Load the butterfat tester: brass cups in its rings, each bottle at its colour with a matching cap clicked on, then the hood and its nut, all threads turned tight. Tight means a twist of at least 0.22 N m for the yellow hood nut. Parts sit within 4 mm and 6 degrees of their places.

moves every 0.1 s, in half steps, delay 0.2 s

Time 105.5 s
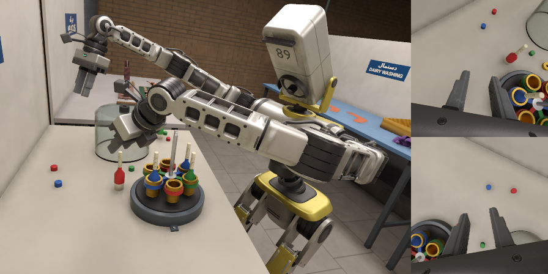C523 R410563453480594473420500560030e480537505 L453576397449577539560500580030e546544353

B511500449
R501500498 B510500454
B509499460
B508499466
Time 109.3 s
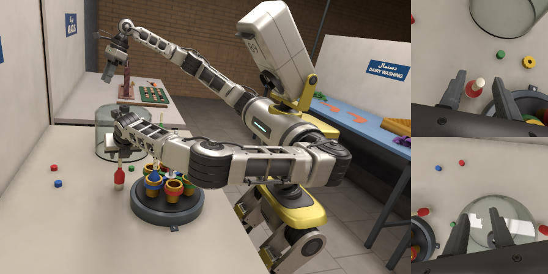C523 R411563499473594480440500580030e491537527 L443612444474577559591500541022e512564364

hold
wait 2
L500484500
L500464500
L504432497
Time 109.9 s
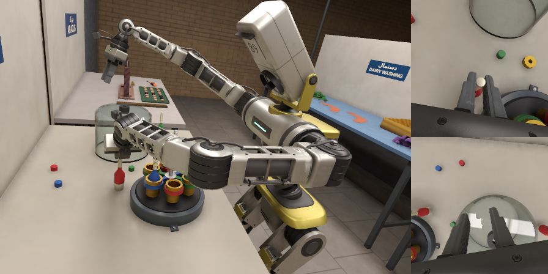C523 R411563499473594480440500580030e491537527 L444612444474577558591500541012e512563364

L509412495
L516400490
L523398485
L533398478500502500500
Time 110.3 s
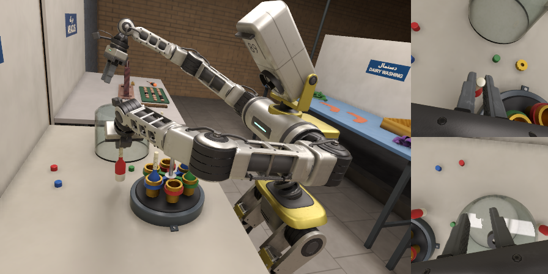C523 R411563499473594480440500580030e491537527 L445596443474577558591500541012e513554362

L539402475e524444469
L546406474e531446464
L554412471e535452461
L561420467
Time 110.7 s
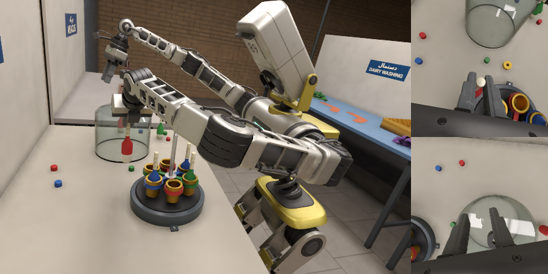C523 R411563499473594480440500580030e491537527 L452574438474577558591500541012e519542355

L568426467
L578436465501498498500
L586450466
L588480470500498500500
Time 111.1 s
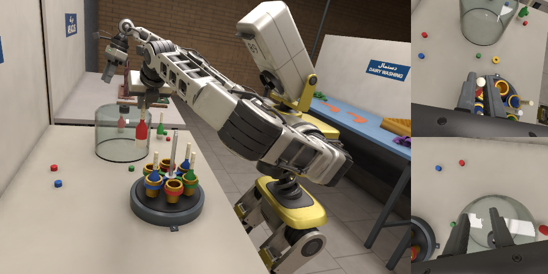C523 R411563499473594480440500580030e491537527 L467557431474577559591500541012e528534345

L586512475500498500500
L571550482
L554580485e533528456
L537594485e525532463
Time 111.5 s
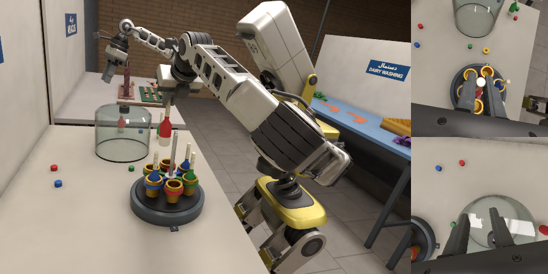C523 R411563499473594480440500580030e491537527 L485555425472576558590501543012e539534333

L527590482500502500500
L517570484500504500500
L509546487
L504522493
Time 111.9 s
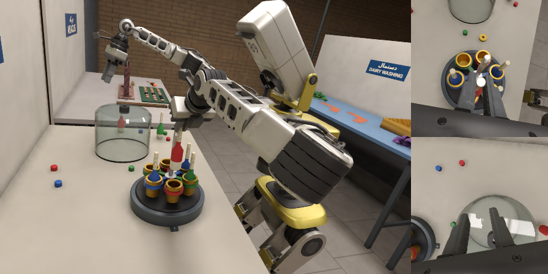C523 R411563499473594480440500580030e491537527 L493574421473576559591500542012e543542326

L501508498
L500500500498500499500
hold
hold
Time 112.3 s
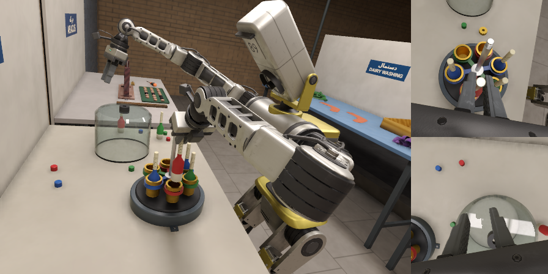C523 R411563499473594480440500580030e491537527 L494579420474577559591500541012e544543326

L496500500
L494502499
L494504499
L496506500
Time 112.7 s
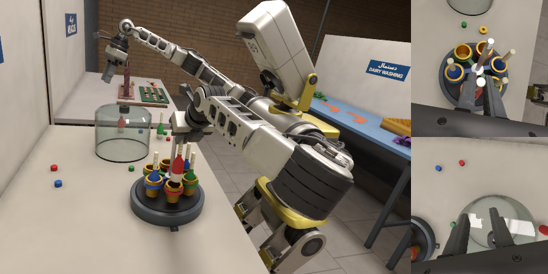C523 R411563499473594480440500580030e491537527 L493579420474577558591500541012e543543326

L497508501
L500510500
L502514501
L500520500
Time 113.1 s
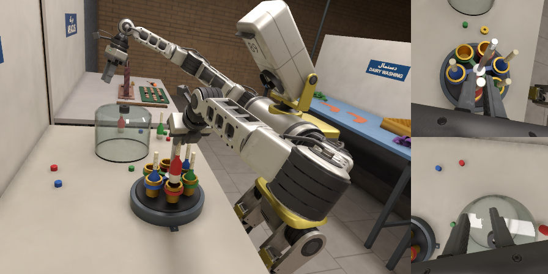C523 R411563499473594480440500580030e491537527 L492580420474577558591500541012e543544326

L500530500
L500536500
L500542500
L500544500
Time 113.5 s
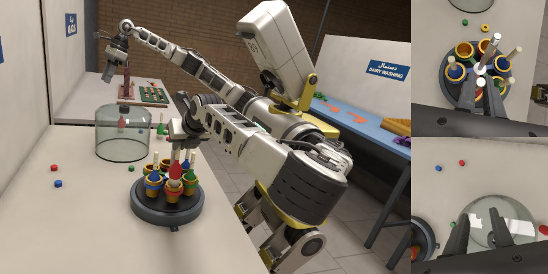C523 R411563499473594480440500580030e491537527 L493586420474577558591500541012e542547325

L501540498
L501530498e501508498
L500520500e500500500
L500510500500500500518
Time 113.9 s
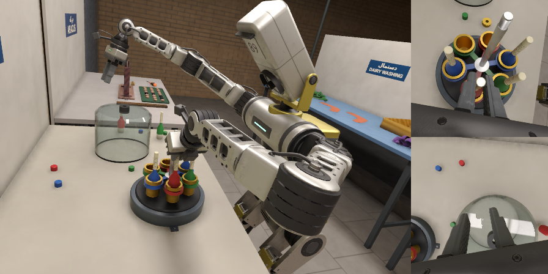C523 R411563499473594480440500580030e491537527 L493594420474577558591500541012e542550325

L500504500
hold
hold
hold
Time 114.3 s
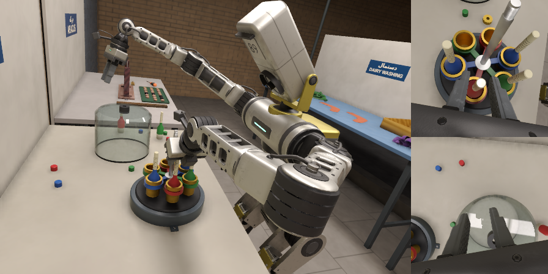C523 R411563499473594480440500580030e491537527 L493597420474577558591500541030e542550325

hold
hold
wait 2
R507508512499496502500 L500482500
R518516527496490504500 L500464500
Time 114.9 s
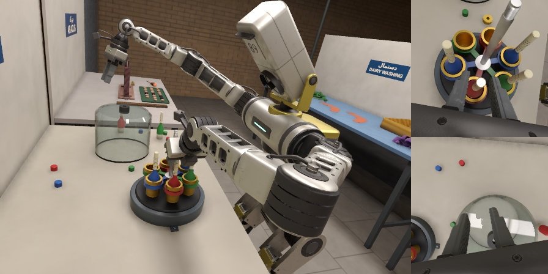C523 R411563499473594480440500580030e491537527 L493597420474577558591500541030e542550325

R532524547494484508500 L499456497
R545534562491480509500 L497460487
R552540570491476509500 L492478462500496500500
R555544574489474508510 L487498436498492499500
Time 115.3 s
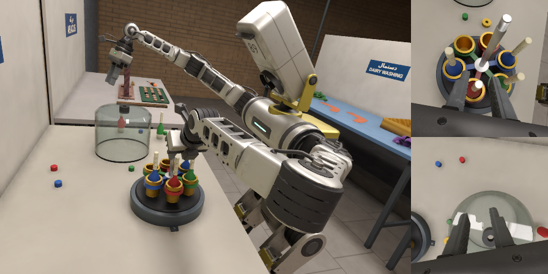C523 R416567507471592474433500575030e499543541 L492589419474577558591500541030e543548325

R558542573488472510500 L483516413498488499500
R559544574489472508500 L478528400498486499500
R562544573490472506500 L476534395500484500500
R562544573488472505500 L476536395500482500500e562522473
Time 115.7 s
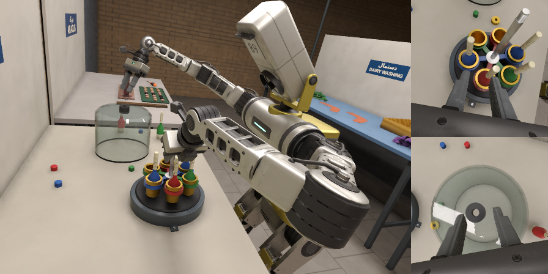C523 R428577523470587461420500560040e513554555 L489590404470577556588500547030e554552318

R562544573488474505500 L475534396500478500500e557516479
R562544573491476505500 L475532396502476501500e553518484
R563544571491476505500 L474532398502474501500
R563542571492476503500 L475528405499476502500
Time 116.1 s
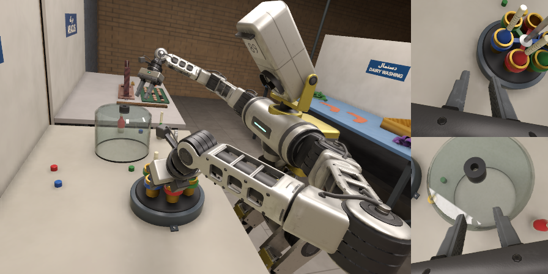C523 R442586539475582448410500543040e526561562 L484597381462577551580500560030e567557313

R560542572493480501500 L482522429497482501500
R555540565493484501500 L487516454500488500500
R542530550495490502500 L494508477500494500500
R526518533497494501500
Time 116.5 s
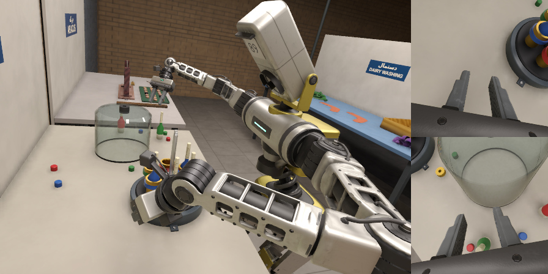C523 R455596554483578440404500528040e532565564 L480603363454577545570500571030e572560312

R512510517500496500500
hold
R500500500 L500500500
hold
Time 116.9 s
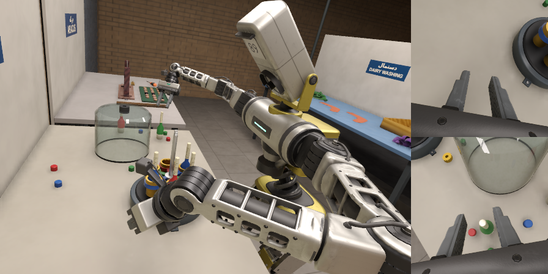C523 R460599561485577437403500523040e533565564 L479603361453577544569500572030e572560312

R500502500
R499512497
R499524497
R501536498
R500542500
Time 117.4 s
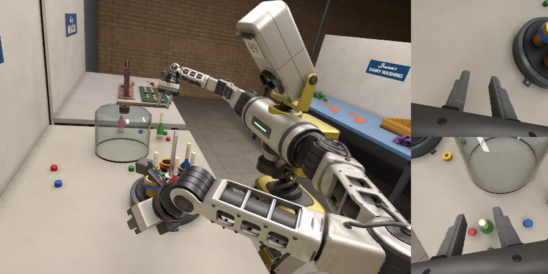C523 R460601560485577438403500523040e534565564 L479603361453577544569500572030e572560312

R500540500
R500532500e496506498
R500520500e498508499
R500510500500500500460
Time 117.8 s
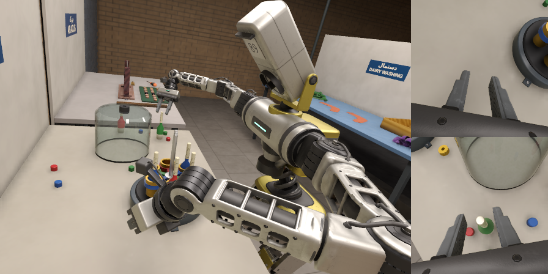C523 R460609560485577438403500523040e534566564 L479603361453577544569500572030e572560312

R500506500
hold
hold
hold
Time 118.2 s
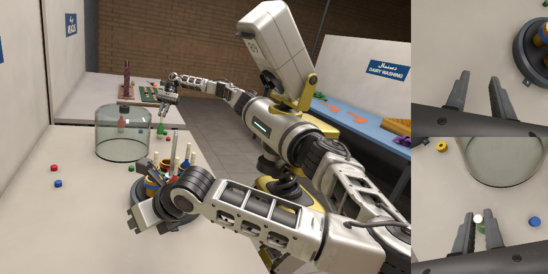C523 R460612560485577438403500523012e534566564 L479603361453577544569500572030e572560312

R500502500
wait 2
R500486500
R500468496
R504454473
R508450448
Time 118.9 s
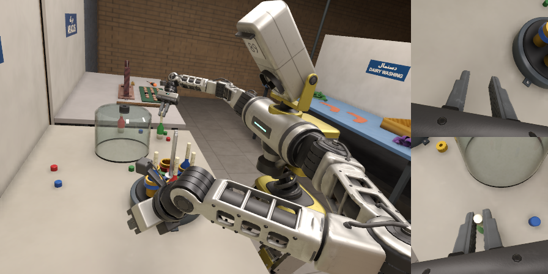C523 R460610560485577438403500523012e534566564 L479603361453577544569500572030e572560312

R513452424
R515460407
R514466400
R513468397e515512501
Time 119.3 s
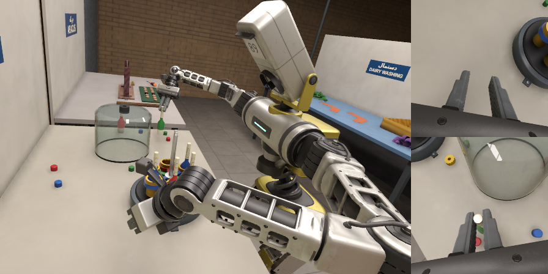C523 R462600547485577438403500523012e541568566 L479603361453577544569500572030e572560312

R513470397e504508500
R511472396e500502500
R511472396e489496499
R511472396
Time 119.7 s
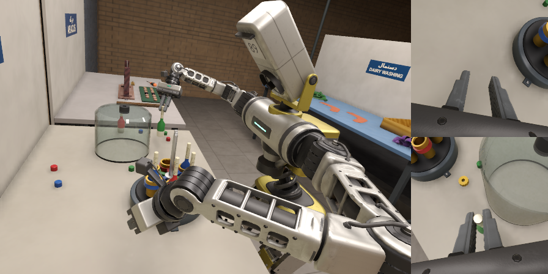C523 R465593525485577438403500524012e543570566 L479603361453577544569500572030e572560312

R509472395
R508472397
R508472397
R508472397
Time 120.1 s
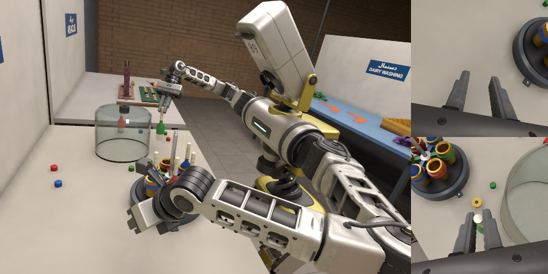C523 R467587502485577438403500523012e537567565 L479603361453577544569500572030e572560312

R507472396
R507472396
R507476396
R507478396e433458465
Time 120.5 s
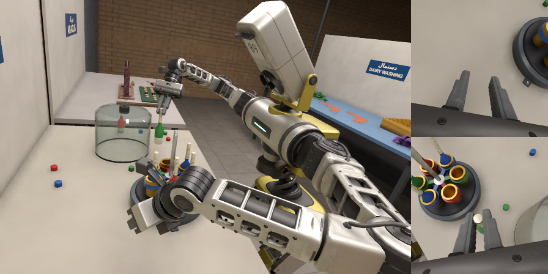C523 R469581479485577438403500523012e524560561 L479603361453577544569500572030e572560312

R505482395e432452457
R505488395e432452448
R508498399
R508504408
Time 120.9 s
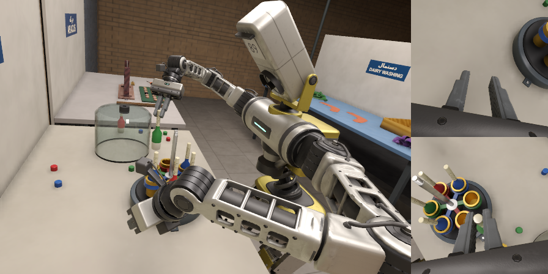C523 R470577456485577438403500523012e508550551 L479603361453577544569500572030e572560312

R505508431
R502510454
R502506479
hold
